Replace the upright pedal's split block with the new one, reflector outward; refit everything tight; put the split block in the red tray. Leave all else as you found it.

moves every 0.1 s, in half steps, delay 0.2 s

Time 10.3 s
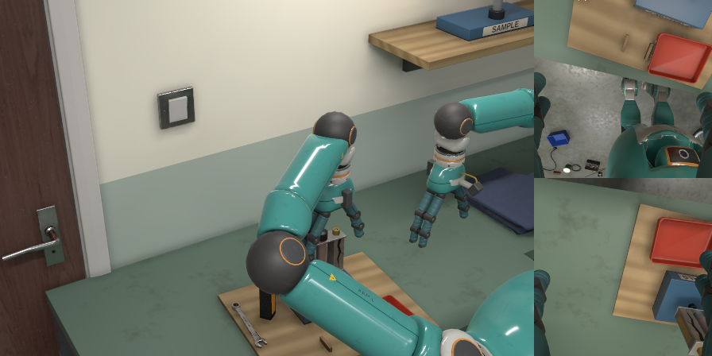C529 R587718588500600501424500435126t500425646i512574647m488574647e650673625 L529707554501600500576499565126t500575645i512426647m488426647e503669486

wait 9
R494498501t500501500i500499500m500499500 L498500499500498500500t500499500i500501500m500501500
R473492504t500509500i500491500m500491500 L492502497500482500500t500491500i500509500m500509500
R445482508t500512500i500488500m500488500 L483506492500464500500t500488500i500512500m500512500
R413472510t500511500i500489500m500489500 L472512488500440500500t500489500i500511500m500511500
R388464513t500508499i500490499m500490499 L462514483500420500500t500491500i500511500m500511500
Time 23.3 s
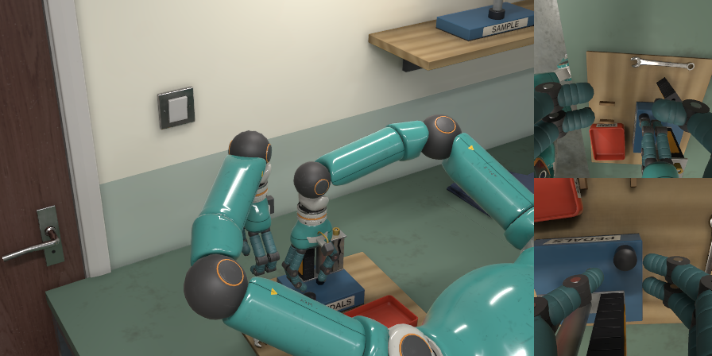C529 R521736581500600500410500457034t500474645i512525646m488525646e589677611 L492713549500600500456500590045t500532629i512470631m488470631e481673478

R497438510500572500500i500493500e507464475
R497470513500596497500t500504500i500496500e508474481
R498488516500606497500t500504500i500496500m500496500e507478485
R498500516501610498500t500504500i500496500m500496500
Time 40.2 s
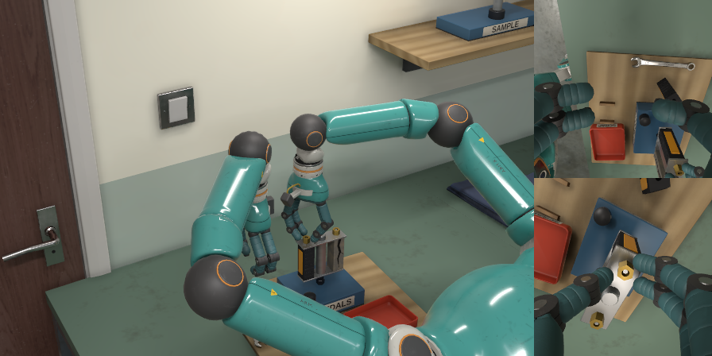C529 R519726593500600500432500573016t500483645i512517647m488516647e592670608 L492713549500600500456500590045t500532629i512470631m488470631e481673477

R498502499498618499500t500504500i500495500m500495500e501480480
R497506498500594500500i500494500e502490491
R498508499500566500500t500505500i500494499m500494499e495508506
R500506500500534500500t500505500i500494499m500494499e495510509
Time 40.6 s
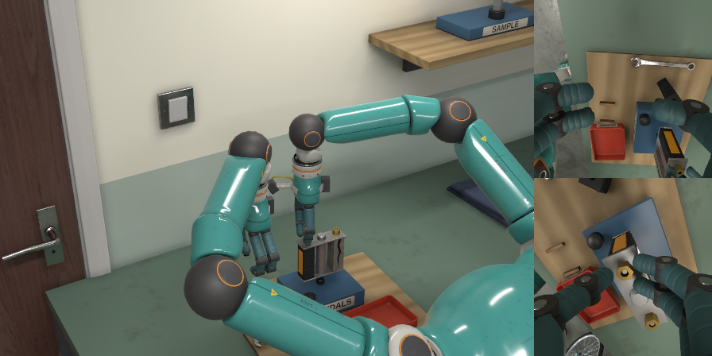C529 R519726593500600500512500599013t500485645i512515647m488515647e592666605 L492713549500600500456500590045t500532629i512470631m488470631e481673478

R500502500500512500500t500505500i500494500m500495500
R500500500t500499500i500495500m500498500
Rt500499500i500494500m500501500
Rt500504498i500497498m500497498
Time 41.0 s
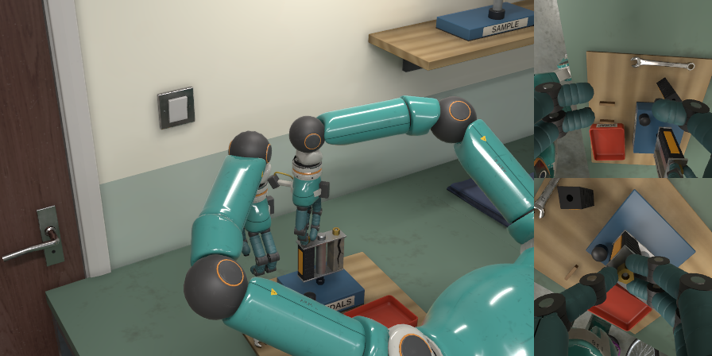C529 R518727593500600500534500594005t500488646i512510647m488510647e592668606 L492713549500600500456500590045t500532629i512470631m488470631e481673477

Rt500509497i500496497m500495498
Ri500496497
R500500500500496500500
R500500500500480500500i500495498m500495498
R503500500500458500500
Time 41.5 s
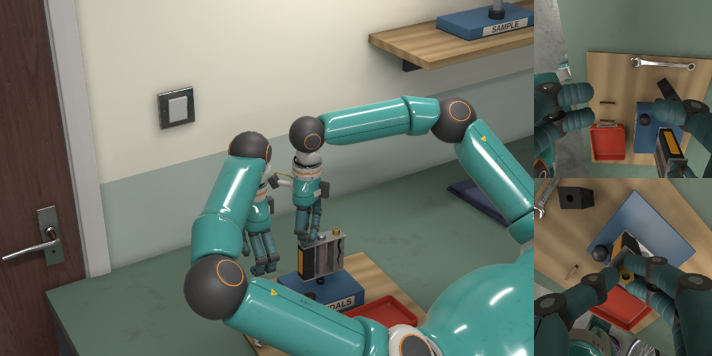C529 R518727593500600500532500595003t500489646i512509647m488510646e592668606 L492713549500600500456500590045t500532629i512470631m488470631e481673477

R503500500500424500500i500494498
R503500500502396501500e498520516
R504500501500382503500t500508497m500494498
R503500502499378502500t500509496i500493497e499520517
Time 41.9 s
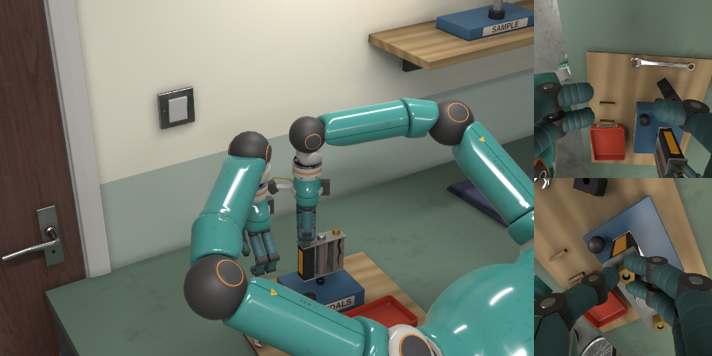C529 R519727593500600500482500598003t500489646i512509647m488509646e591671609 L492713549500600500456500590045t500532629i512470631m488470631e481673477

R503500502500380500500t500509496i500492497m500493498
R503500502500380500500
R502500504500378500500m500493497e497522513
R501498506499378502500
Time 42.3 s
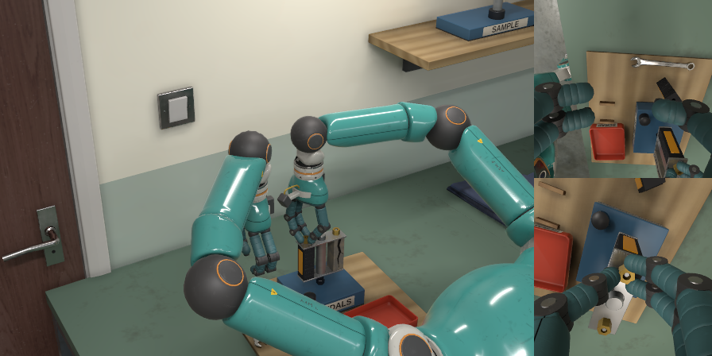C529 R519727593500600500412500548002t500490645i512509647m488509647e591676613 L492713549500600500456500590045t500532629i512470631m488470631e481673477

R501498506499380502500e497520510
R501500506499380502500
R499500504502380501500e495518506
R499500504502378501500
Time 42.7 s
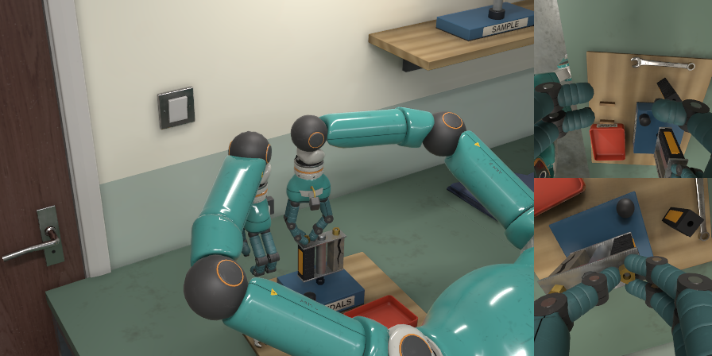C529 R519727594500600499408500462002t500490645i512509647m488509646e590681615 L492713549500600500456500590045t500532629i512470631m488470631e481673477

R498498503502378501500e496516505
R498500503499380502500
R497500500499380502500e492518504
R497498500500378500500
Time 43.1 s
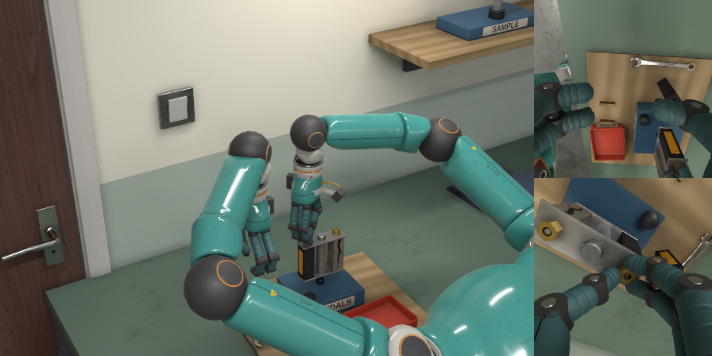C529 R519727594500600499482499402002t500490645i512509647m488510646e588685616 L492713549500600500456500590045t500532629i512470631m488470631e481673477

R497498500502378501500e491510498
R497498500500380503500
R498496499500380503500e494502498
R498496499500380500500e499492494
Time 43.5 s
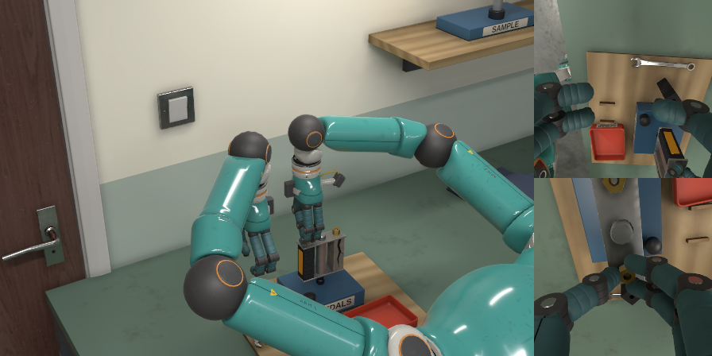C529 R518727594500600500557500418002t500490645i512509647m488509646e586688617 L492713549500600500456500590045t500532629i512470631m488470631e481673478

R500496497502378501500
R500496497500382503500e497504500
R501496498499402502500
R501496498500430500500
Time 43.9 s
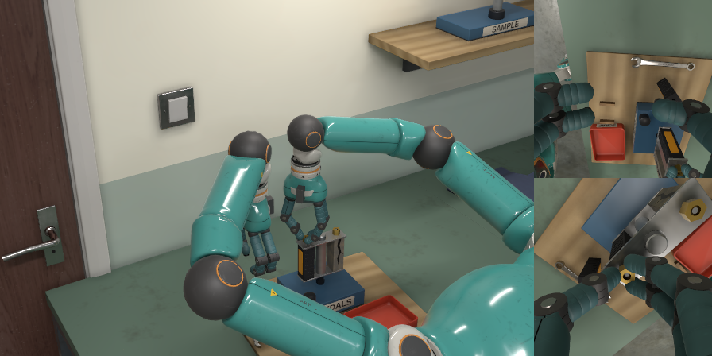C529 R518726594500600500600500500002t500490645i512509647m488509646e586688616 L492713549500600500456500590045t500532629i512470631m488470631e481673477

R500496500500462500500
hold
hold
hold
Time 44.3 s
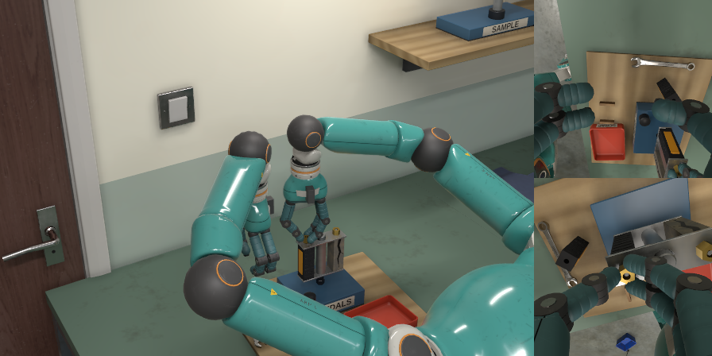C529 R518726593500600500597500524002t500489645i512509647m488509646e585690616 L492713549500600500456500590045t500532629i512470631m488470631e481673477

R502494501
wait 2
R500492500t500507497i500494497m500494498
R500490500500502500500t500502499i500498499m500498499
R502488501500516500500t500499500i500501500m500501500
R503488502500536500500t500498500i500502500m500502500
R503494502500568500500t500496500i500504500m500503500e507482498
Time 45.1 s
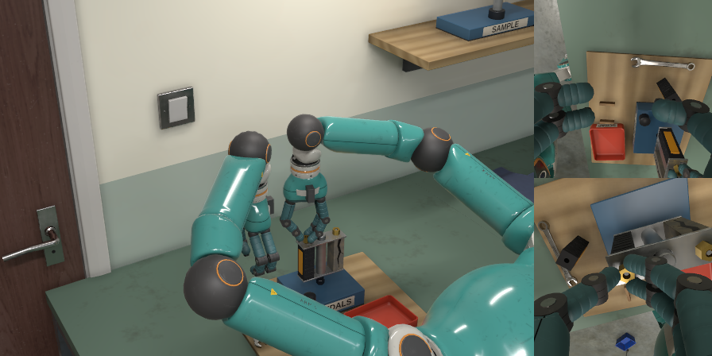C529 R518725594500600500599500516003t500489645i512509647m488510647e585689616 L492713549500600500456500590045t500532629i512470631m488470631e481673477

R502500501501596498500t500494500i500508500m500506500
R500500500501610498500i500506500
R500500500500612500500
R502500501498612499500e507484498
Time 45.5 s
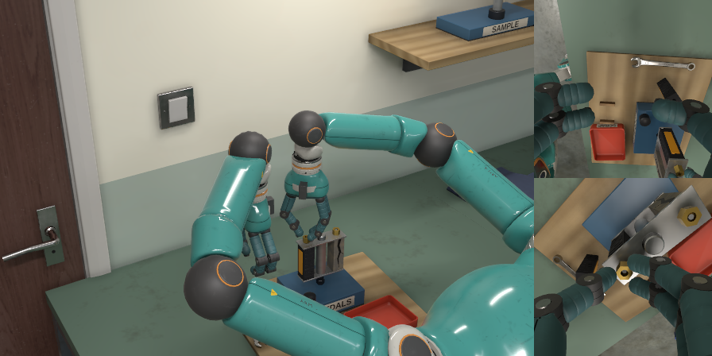C529 R518724594500600500591500457013t500484645i512515647m488514647e586686615 L492713549500600500456500590045t500532629i512470631m488470631e481673478

R502500501498614499500
R502500501501614498500
R502500501501612498500e508484496
R502500501500612500500
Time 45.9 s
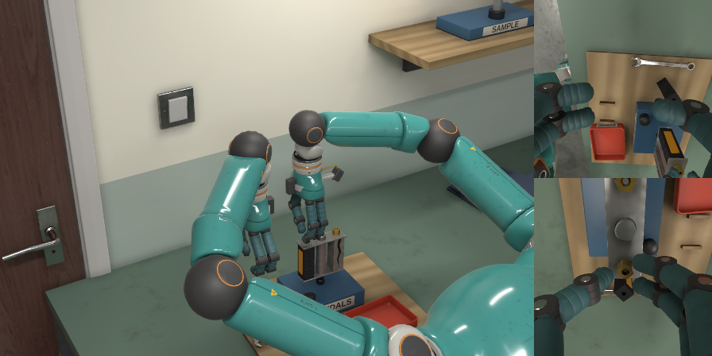C529 R518724594500600500530500405016t500483645i512516647m488516647e588683615 L492713549500600500456500590045t500532629i512470631m488470631e481673477

R503500500498614499500e509480495
R503500500500614497500
R501500498501612498500
R501500498500612500500e507476491
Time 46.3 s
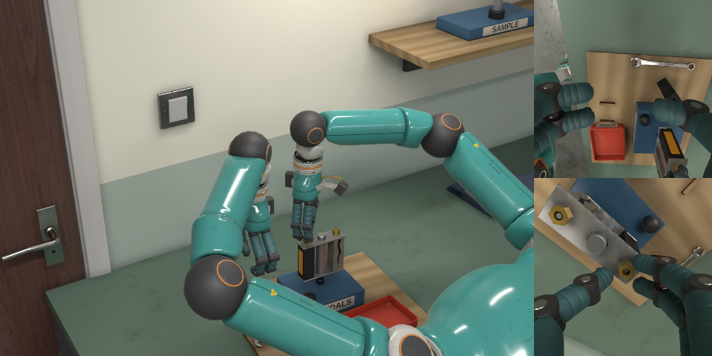C529 R519724594500600500441500419016t500483645i512516647m488516647e589679614 L492713549500600500456500590045t500532629i512470631m488470631e481673478

R501500498500612500500
R501498498498614499500
R501500498498612499500e505482491
R498500499501612498500
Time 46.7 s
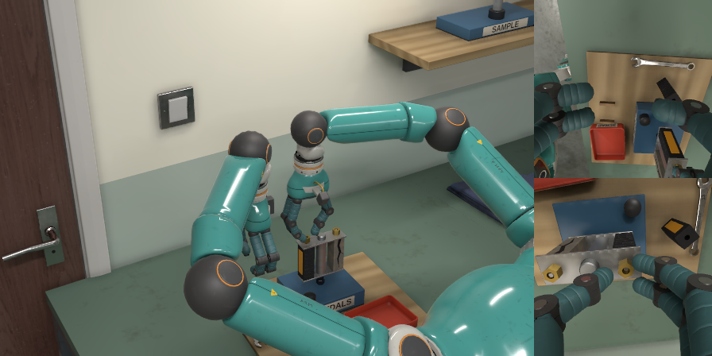C529 R519724594500600500402500479016t500483645i512516647m488516647e591675612 L492713549500600500456500590045t500532629i512470631m488470631e481673477

R500500497501612498500e505476484
R500500497500614500500
R498500499500614500500
R498500499498614499500
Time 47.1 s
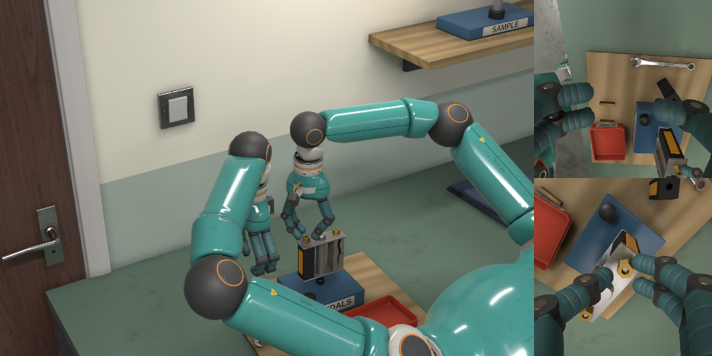C529 R519724593500600500418500558016t500483645i512516647m488516647e592670609 L492713549500600500456500590045t500532629i512470631m488470631e481673477

R498500499500612497500
R497500500501612498500
R497504500501608498500t500504500i500495500m500496500e498500499
R498510499500588500500t500505500m500495500
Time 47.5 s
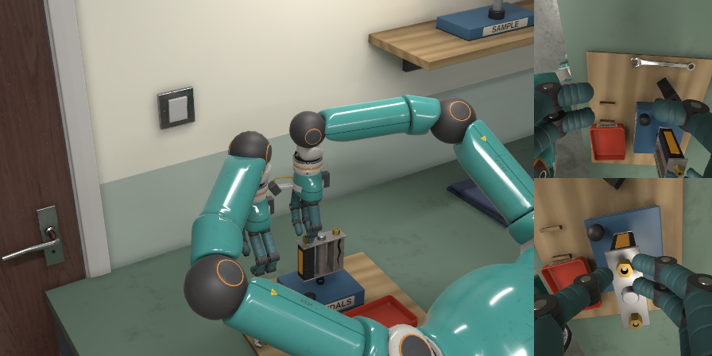C529 R519724593500600500487500599016t500483645i512516647m488516647e592668606 L492713549500600500456500590045t500532629i512470631m488470631e481673477

R498516499500562500500t500505500i500494500m500495500
R498508499500532500500t500505500i500494500m500495500
Rt500499500i500494500m500495500
R500500500t500499500i500494500m500497500
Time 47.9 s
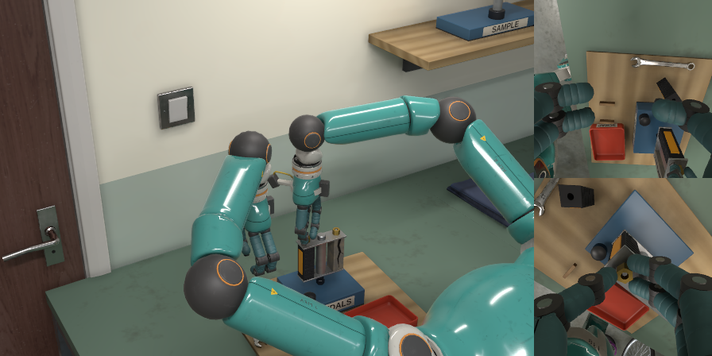C529 R518726593500600500535500594006t500488646i512510647m488511647e592668606 L492713549500600500456500590045t500532629i512470631m488470631e481673477

R500502500500500500500t500503499i500497499m500498499
Rt500508497i500496498m500497498
Rt500511496i500495497m500495497
Rt500508497i500496497
R500498500i500495497
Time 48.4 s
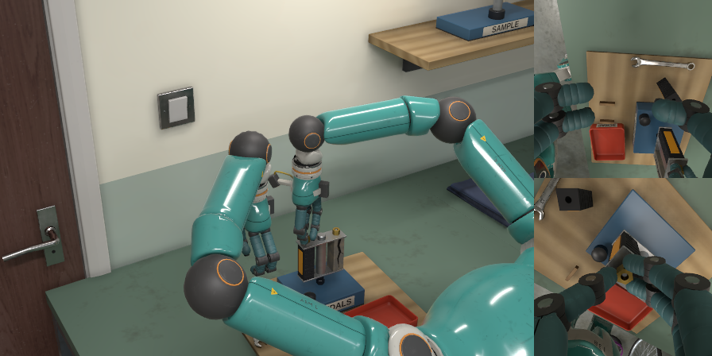C529 R518726593500600500535500594004t500488645i512508647m488510647e592668606 L492713549500600500456500590045t500532629i512470631m488470631e481673477

Rt500507497
R500496500500498500500i500494498
R502496501500482500500
R503498500500460500500t500508497m500494498
R503498500499430502500t500509496i500493497m500493497
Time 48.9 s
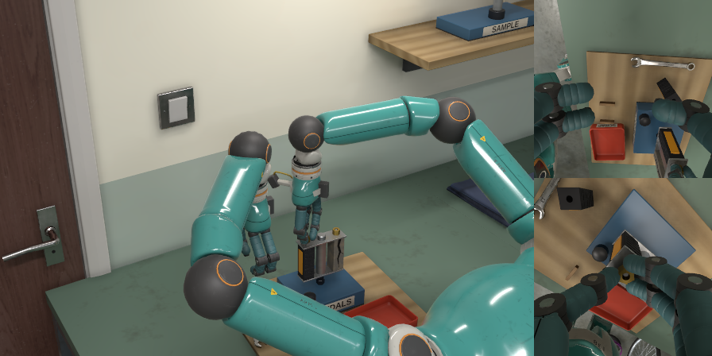C529 R518726593500600500526500597003t500489645i512508647m488510646e591668607 L492713549500600500456500590045t500532629i512470631m488470631e481673477

R504498501499404502500e500514513
R504498501502392501500
R504496501502388501500m500494498
R503496502499388502500
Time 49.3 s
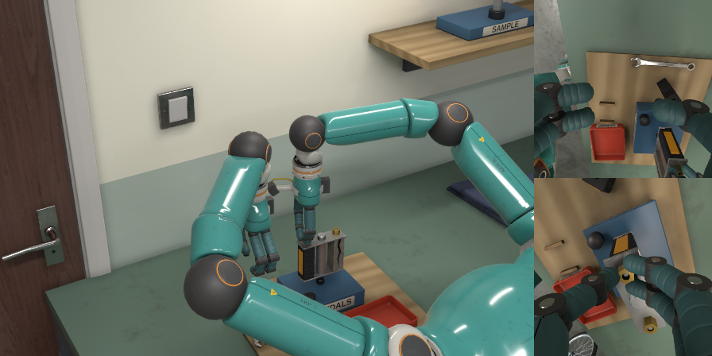C529 R519726593500600500468500595003t500489645i512508647m488509646e591672609 L492713549500600500456500590045t500532629i512470631m488470631e481673477

R505498504499390502500e499518514
R505498504500388503500
R502496504502388501500
R502496504500388500500e494518508
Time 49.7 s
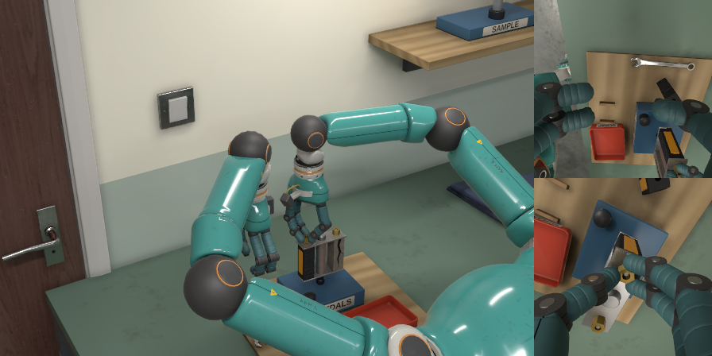C529 R519726593499600500405499531003t500489645i512509647m488510647e591676613 L492713549500600500456500590045t500532629i512470631m488470631e481673477

R501496506500388500500
R501496506500388500500e495516506
R499496504502392501500
R499496504499412502500
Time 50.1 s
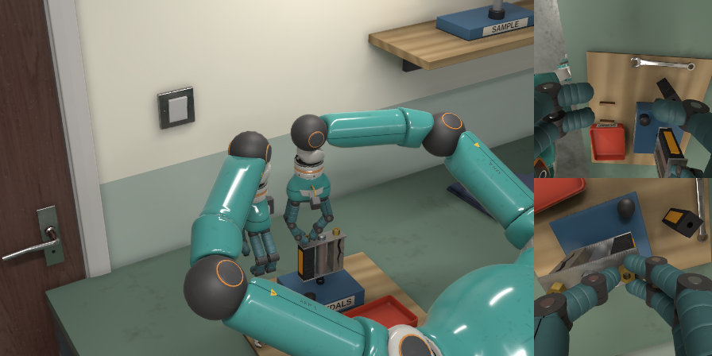C529 R519726594500600500412500452003t500490645i512509647m488510647e589681615 L492713549500600500456500590045t500532629i512470631m488470631e481673477

R500496503499436502500e499504502
R500496503500466500500
R499496502502488501500
hold
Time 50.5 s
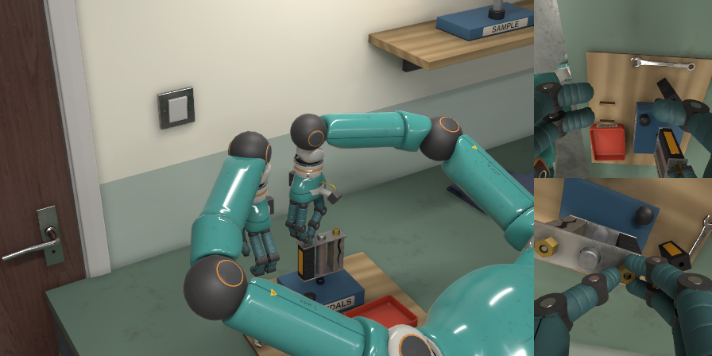C529 R519726594500600500438500422003t500490645i512509647m488510647e589683616 L492713549500600500456500590045t500532629i512470631m488470631e481673478

hold
R502496501
R502494501t500508497i500491496m500492497
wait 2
R500496500500484500500
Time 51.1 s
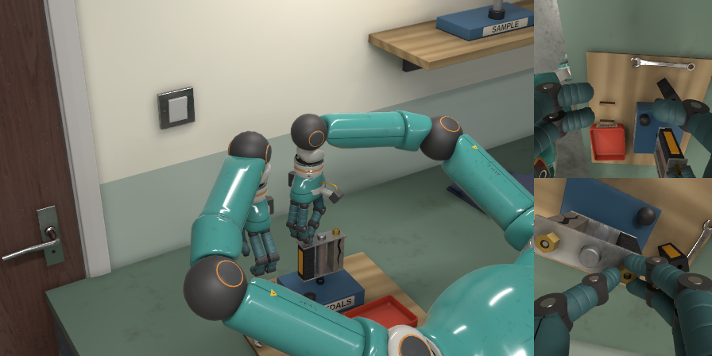C529 R519726594500600500438500421003t500490645i512509647m488510647e589683616 L492713549500600500456500590045t500532629i512470631m488470631e481673478

R500498500500460500500
R497498500500428500500
R497498500500404500500e492514501
R497498500499392502500
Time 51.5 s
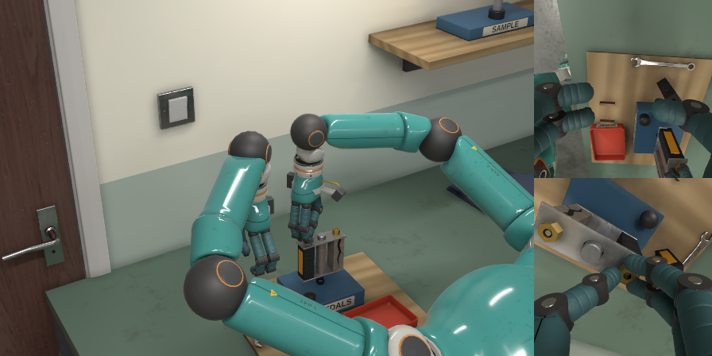C529 R519726594500600500463500407002t500490645i512509647m488510647e588684616 L492713549500600500456500590045t500532629i512470631m488470631e481673478

R497498500499388502500e494510501
R498498499502388501500
R497496498502388501500
R497496498499388502500e498496496
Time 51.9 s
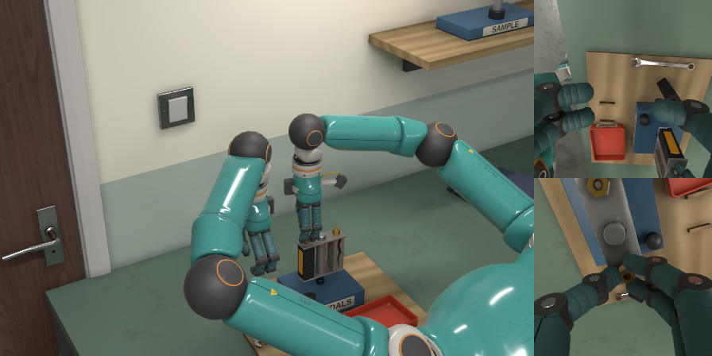C529 R518726594500600500551500414002t500490645i512509647m488510647e587687616 L492713549500600500456500590045t500532629i512470631m488470631e481673477

R498496496499388502500e505488497
R500496497500386503500
R500496497502390501500
R500500497500410500500t500509496i500493498m500493497e496508499
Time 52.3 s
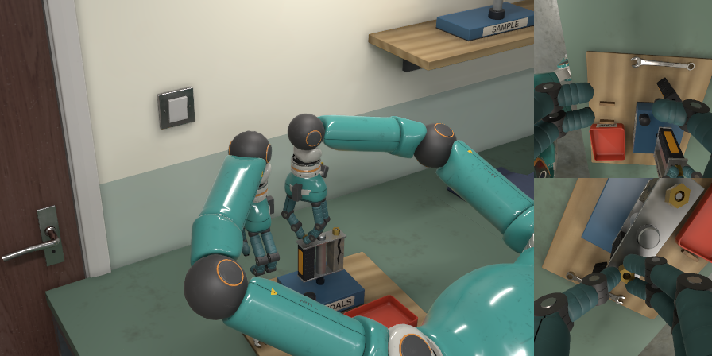C529 R518726594500600500595500469002t500490645i512508646m488510647e586687616 L492713549500600500456500590045t500532629i512470631m488470631e481673477

R500502497500434500500
R500500500500466500500
R501500498500488500500
R500500500
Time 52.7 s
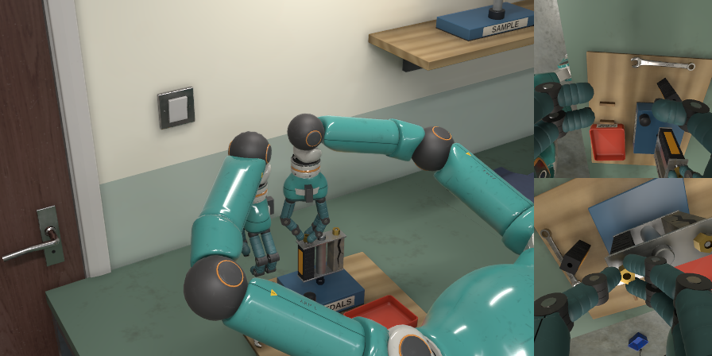C529 R518726593500600500598500519002t500490645i512508647m488510647e585689616 L492713549500600500456500590045t500532629i512470631m488470631e481673478

hold
hold
R500494500
R500490500t500507497i500494497m500494498
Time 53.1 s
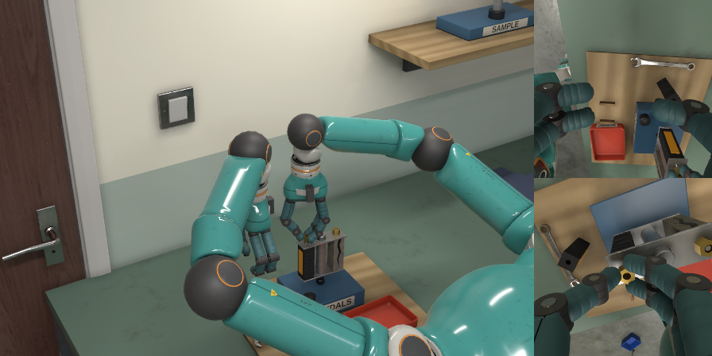C529 R518726593500600500598500519002t500490645i512508647m488510647e585689616 L492713549500600500456500590045t500532629i512470631m488470631e481673478

R500490500m500495498
hold
Ri500495498
Rt500506497
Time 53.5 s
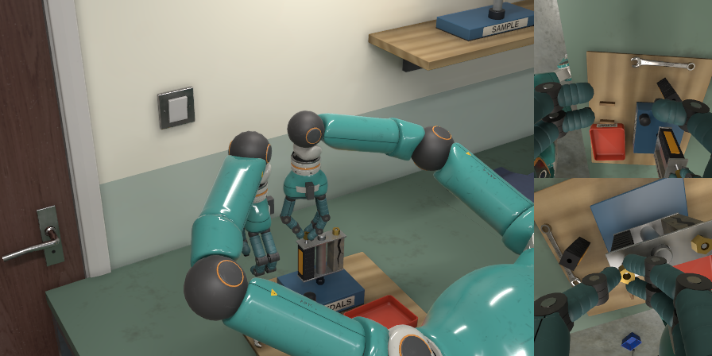C529 R518724593500600500598500519002t500490645i512508647m488510647e585688615 L492713549500600500456500590045t500532629i512470631m488470631e481673478

hold
hold
R500502500
hold
hold
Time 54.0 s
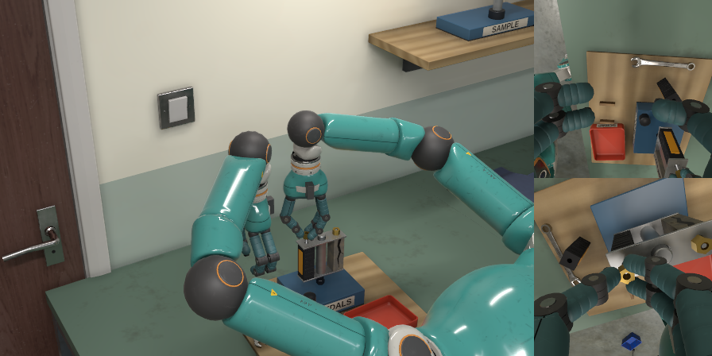C529 R518724593500600500598500519003t500489645i512509647m488510647e585688615 L492713549500600500456500590045t500532629i512470631m488470631e481673478

hold
R503486500500512500500
R508472499502528501500
R520478498502556501500
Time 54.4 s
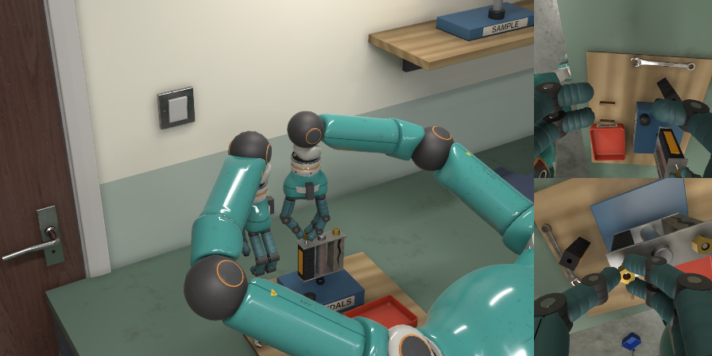C529 R518724593500600500599500516003t500489645i512509647m488510647e585688615 L492713549500600500456500590045t500532629i512470631m488470631e481673478

R530494498502580501500e530470511
R533500501502594501500e542458511
R534498499503600502500e541462510
R535500497502602501500e535474510
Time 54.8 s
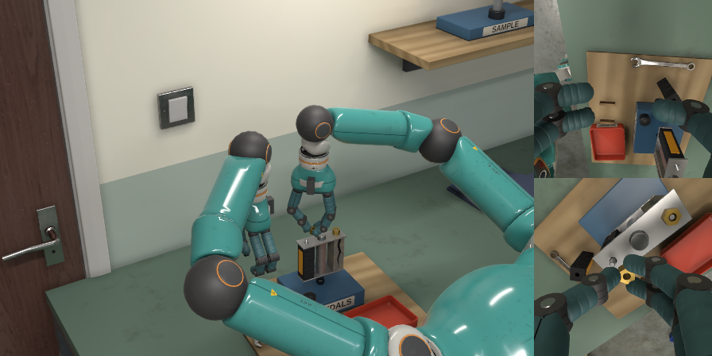C529 R524720593499600502589502455003t500489645i512509647m488510647e591682617 L492713549500600500456500590045t500532629i512470631m488470631e481673477

R534500499500602503500e535478510
R534500499502602504500e537478509
R534500499502600504500e536476506
R534500499501602506500e537474504
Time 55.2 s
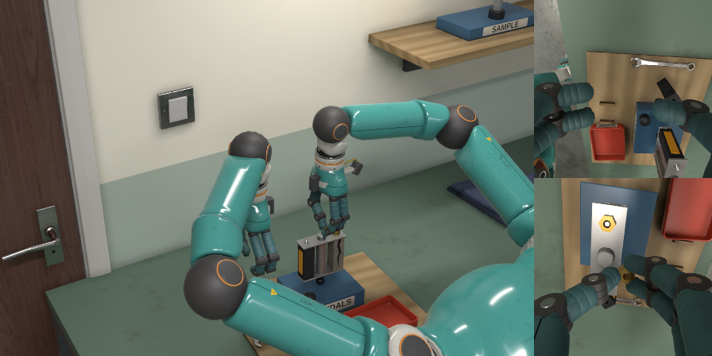C529 R530721593498600504544505410003t500489645i512509647m488510647e599676619 L492713549500600500456500590045t500532629i512470631m488470631e481673477

R534500499499600507500
R534500499499602507500
R534500499499602507500
R534500499499600507500
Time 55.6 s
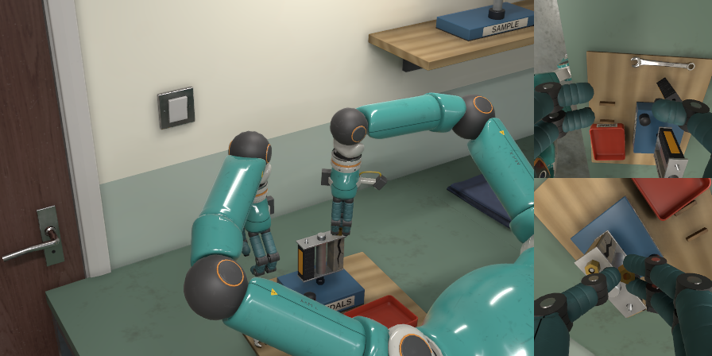C529 R538721592496600507472506404003t500489645i512509647m488510647e607671620 L492713549500600500456500590045t500532629i512470631m488470631e481673477

R532502498498596506500
R526520500498580506500e528486500
R520546501499560504500
R510582500500532503500
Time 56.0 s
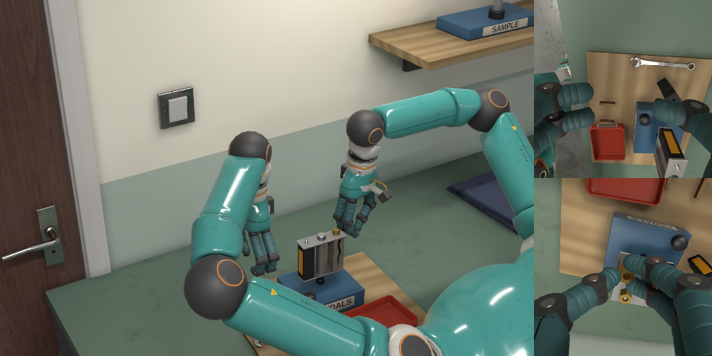C529 R545724592496600509415501448003t500489645i512509647m488510647e614668620 L492713549500600500456500590045t500532629i512470631m488470631e481673477

R503608500
R500616500500502500500e481538521
R500608500e479536517
R500578500e484526510
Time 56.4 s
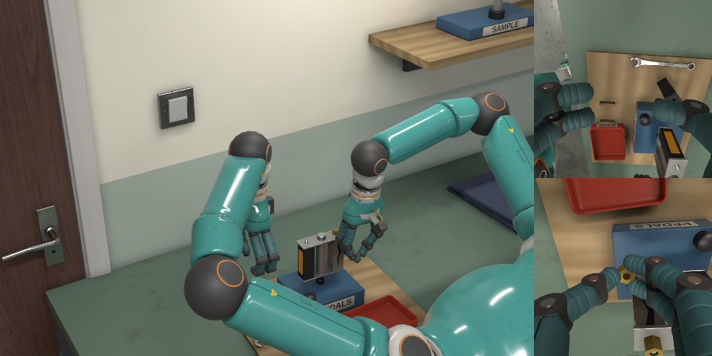C529 R546746592496599510410500456003t500489645i512509647m488510647e612674624 L492713549500600500456500590045t500532629i512470631m488470631e481673477

R500548500
R500526500
R500518500t500504498i500496498m500496498
R500510500t500502500i500499500m500499500
